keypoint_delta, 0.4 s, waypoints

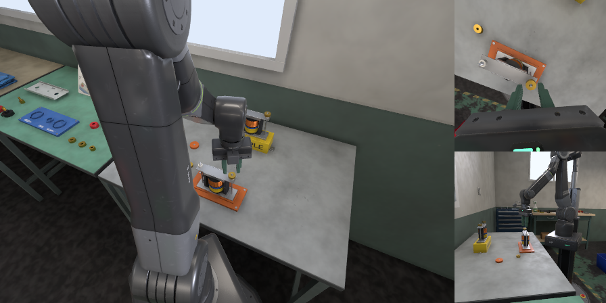R 13 549 438, 1 100 2, 100 -1 8, 32. Base. Head -27 47. Camera 1508, 0 73 68, 100 0 0

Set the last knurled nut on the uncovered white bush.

R476448513490500509498498535 B500500500 E501500
